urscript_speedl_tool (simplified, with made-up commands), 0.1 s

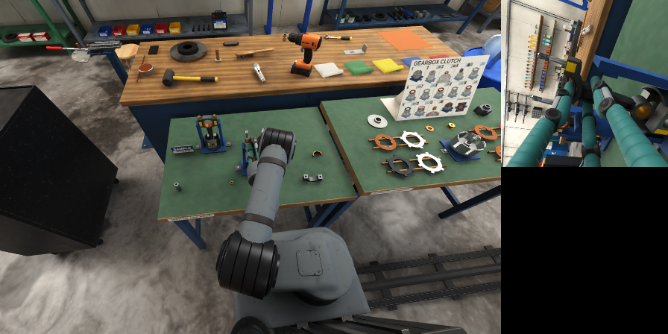R 19 684 571, -11 12 99, 87 50 4, 30. Camera 858, 0 83 55, 100 0 0

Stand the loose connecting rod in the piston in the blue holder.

speedl(in_tool([0.000, 0.006, 0.013, 0.00, 0.00, 0.00]), a=5)
rq_move(253)
